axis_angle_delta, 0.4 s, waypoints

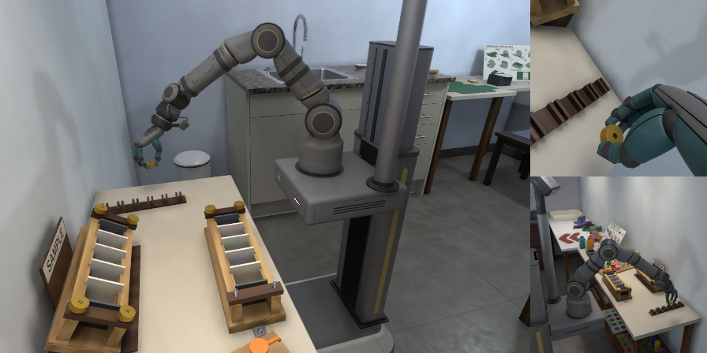R 561 -126 108, 0 0 -100, 97 25 0, 18, tips 13 22 104, 21 52 105, 5 54 105. Base. Camera 507 885 540, -26 -86 -44, -96 29 1

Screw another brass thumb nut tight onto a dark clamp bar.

position: 0.0 0.1 0.0; rotation: -1.00 0.02 -0.05 0.1; gripper: 0.3; thumb: 0.1 1.7 -0.5; index: -0.2 -0.9 -0.3; middle: 0.0 -0.9 -0.3
base: -1.0 6.8 0.0
